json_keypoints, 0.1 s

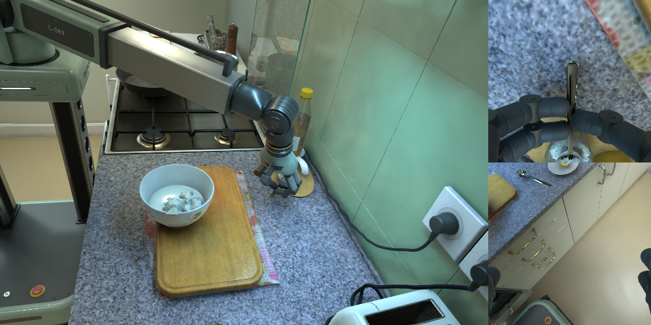R 544 -11 350, 37 50 -78, 73 -68 -10, 126, tips 0 -75 146, 12 74 147, -12 74 147. L 407 782 38, -14 19 -97, -67 -74 -5, 1, tips 0 10 129, 12 -8 130, -12 -7 131. Camera 999 500 600, -76 24 -61, 20 97 12
{"right": {"points": [499.7, -71.2, 444.4, 490.5, 38.6, 357.2, 596.7, -60.8, 343.2], "thumb": [0.0, -74.9, 145.6], "index": [11.5, 73.6, 146.7], "middle": [-11.5, 73.6, 146.7]}, "left": {"points": [423.2, 758.8, 154.9, 400.0, 774.4, 37.7, 414.0, 789.9, 38.8], "thumb": [0.0, 10.5, 129.5], "index": [11.5, -8.3, 130.2], "middle": [-11.5, -6.8, 131.1]}}

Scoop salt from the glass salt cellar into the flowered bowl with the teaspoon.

{"right": {"points": [499.7, -71.2, 444.3, 490.4, 38.6, 357.2, 596.6, -60.7, 343.2]}, "left": {"points": [437.5, 745.1, 148.9, 395.7, 773.7, 39.7, 410.0, 787.6, 39.7], "thumb": [0.0, 7.2, 127.2], "index": [11.5, -5.5, 128.5], "middle": [-11.5, -4.7, 130.6]}}
